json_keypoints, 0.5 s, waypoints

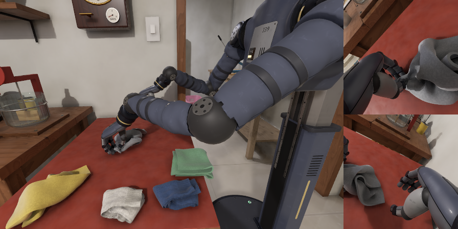R 545 -210 906, 15 15 -98, 98 -13 13, 44, tips 15 17 125, 21 76 126, 4 76 125, -12 76 121, -28 78 109. L 632 -6 815, -3 0 -100, -98 17 3, 2, tips 17 -43 121, 21 -60 125, 4 -60 125, -12 -56 121, -28 -58 110. Base. Camera 417 548 1161, -1 -94 -35, -100 2 -3
{"right": {"points": [526.5, -228.5, 1023.3, 513.7, -205.8, 901.9, 576.5, -214.4, 910.5], "thumb": [15.0, 17.1, 124.5], "index": [20.9, 76.0, 125.7], "middle": [4.2, 76.1, 125.1], "ring": [-12.0, 76.3, 121.1], "little": [-27.9, 78.4, 109.2]}, "left": {"points": [635.2, -6.0, 934.6, 621.1, -3.9, 814.9, 642.5, -7.7, 814.3], "thumb": [17.3, -43.3, 120.7], "index": [21.0, -60.1, 124.9], "middle": [4.5, -60.0, 124.5], "ring": [-12.5, -55.7, 121.5], "little": [-27.7, -57.7, 109.5]}, "base": [0.0, 0.0, 0.000]}

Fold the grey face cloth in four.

{"right": {"points": [527.0, -228.4, 1023.3, 514.1, -205.7, 901.9, 577.1, -214.2, 910.5], "thumb": [15.0, 16.8, 124.6], "index": [20.9, 75.9, 125.7], "middle": [4.2, 76.1, 125.0], "ring": [-12.0, 76.4, 121.1], "little": [-27.8, 78.5, 109.2]}, "left": {"points": [632.6, -5.5, 930.5, 618.7, -3.2, 810.9, 638.3, -6.7, 810.2], "thumb": [17.2, -53.4, 116.7], "index": [20.1, -49.0, 121.0], "middle": [4.1, -53.8, 122.5], "ring": [-12.5, -54.5, 121.5], "little": [-27.7, -56.3, 109.5]}}
